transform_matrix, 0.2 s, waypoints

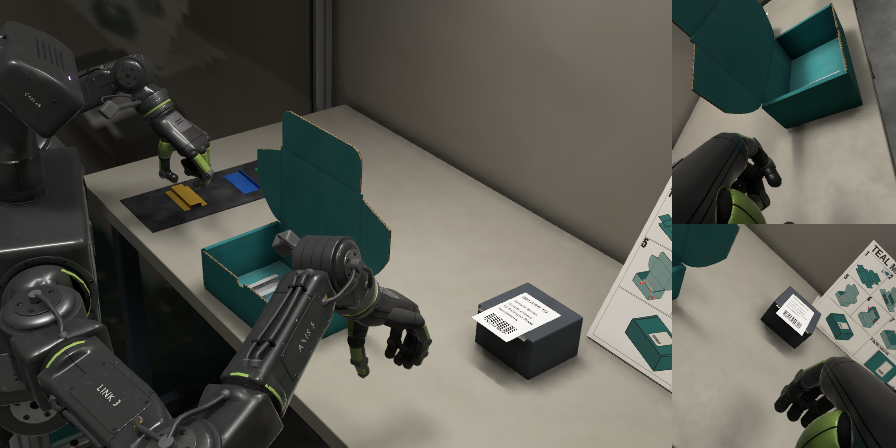R 444 -243 153, -1 0 -100, 91 43 -1, 37, tips 15 21 124, 21 73 125, 4 73 125, -13 73 122, -27 75 109. L 273 390 102, 1 0 -100, -75 66 -1, 20, tips 16 -23 107, 17 -71 108, 6 -44 74, -10 -40 66, -21 -39 60. Base. Camera 121 -1222 960, 22 83 -50, 97 -26 1
right matrix: -0.425 0.905 -0.014 0.444 0.905 0.425 -0.001 -0.243 0.005 -0.013 -1.000 0.153; gripper: 0.037; thumb: 0.015 0.021 0.124; index: 0.021 0.073 0.125; middle: 0.004 0.073 0.125; ring: -0.013 0.073 0.122; little: -0.027 0.075 0.109
left matrix: -0.660 -0.751 0.009 0.273 -0.751 0.660 -0.004 0.390 -0.002 -0.010 -1.000 0.102; gripper: 0.020; thumb: 0.016 -0.023 0.107; index: 0.017 -0.071 0.108; middle: 0.006 -0.044 0.074; ring: -0.010 -0.040 0.066; little: -0.021 -0.039 0.060
base: 0.000 0.000 0.000

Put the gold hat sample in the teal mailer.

right matrix: -0.425 0.905 -0.014 0.444 0.905 0.425 0.000 -0.243 0.006 -0.012 -1.000 0.153; gripper: 0.036; middle: 0.004 0.072 0.125
left matrix: -0.415 -0.910 0.002 0.274 -0.910 0.415 0.002 0.430 -0.003 0.000 -1.000 0.092; index: 0.016 -0.072 0.108; middle: 0.006 -0.043 0.073; ring: -0.010 -0.040 0.065; little: -0.022 -0.039 0.060
